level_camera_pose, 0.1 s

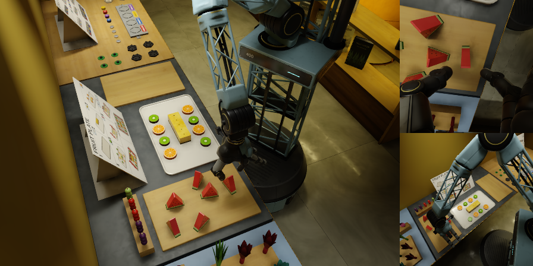R 116 1009 705, 0 100 0, 87 0 49, 54, tips 0 -40 176, 30 122 159, 0 38 178, -30 122 160. Base. Camera 1129, 0 75 66, 100 0 0
R529752426500600500587500549054t500500500i500500500m500500500r500500500 B500500500

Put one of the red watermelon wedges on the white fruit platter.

R529755427500600500586500552051t500503500i500502498m500496500r500503497
